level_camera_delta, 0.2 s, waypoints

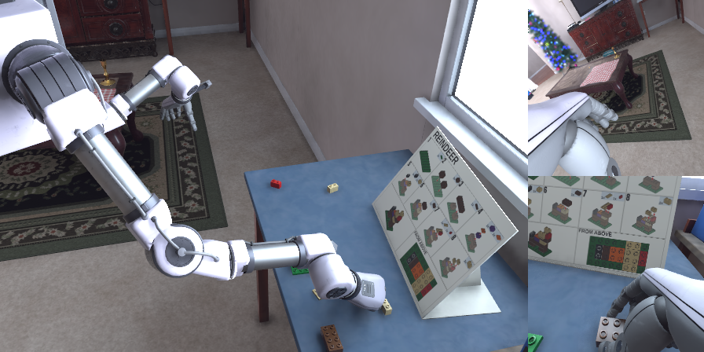R 219 903 760, -5 87 49, 100 6 -1, 17, tips 15 21 125, 22 63 126, 5 44 74, -11 40 66, -27 38 59. L -286 799 1421, 10 99 8, 65 0 -76, 96, tips 15 12 123, 26 -105 124, 5 -106 125, -16 -106 122, -40 -102 103. Base. Camera 1664, -1 59 81, 100 2 0

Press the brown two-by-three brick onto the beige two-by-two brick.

R500495500500500500483t502524493i498478491m500500497r500500498l500500498 L500500500 B500500500
